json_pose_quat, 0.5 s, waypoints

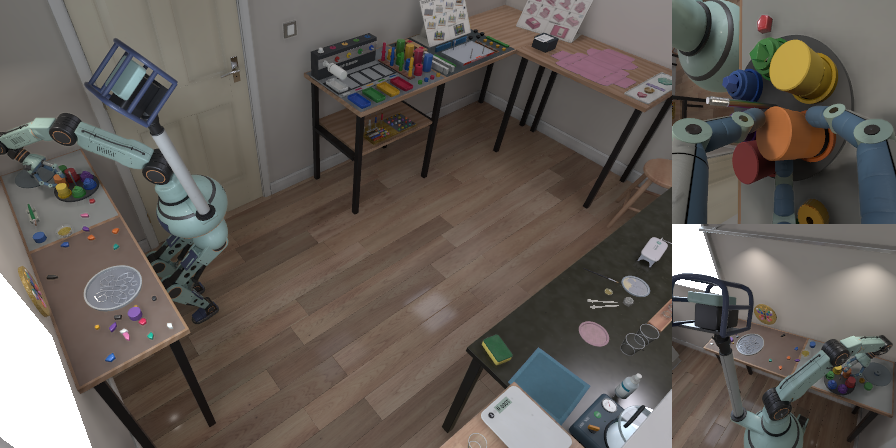R 337 -295 61, -51 52 -68, 53 -43 -73, 43, tips 0 -27 145, 26 15 147, -27 16 146. Base. Camera 294 1712 1411, -42 -56 -71, -80 59 1
{"arm": {"position": [0.337, -0.295, 0.061], "rotation": [0.373, -0.835, -0.380, 0.136], "gripper": 0.043, "thumb": [0.000, -0.027, 0.145], "index": [0.026, 0.015, 0.147], "middle": [-0.027, 0.016, 0.146]}, "base": [0.000, 0.000, 0.000]}

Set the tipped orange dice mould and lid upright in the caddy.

{"arm": {"position": [0.338, -0.295, 0.052], "rotation": [0.373, -0.836, -0.380, 0.136], "gripper": 0.028, "thumb": [0.000, -0.026, 0.145], "index": [0.014, 0.013, 0.143], "middle": [-0.014, 0.013, 0.142]}}
